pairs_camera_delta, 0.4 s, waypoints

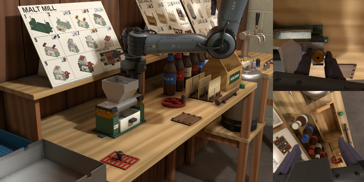R 449 -409 1807, -3 95 31, 65 25 -72, 94. L -12 -5 1345, 1 95 30, 74 -21 63, 33. Base. Camera 1332, 0 -95 -30

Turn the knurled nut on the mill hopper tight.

R: position x=+0 y=+0 z=+0 | L: position x=+0 y=+0 z=-1 rotation rx=+0.0 ry=-46.0 rz=-14.4 | base forward=+0 left=+0 turn_left=+0.0
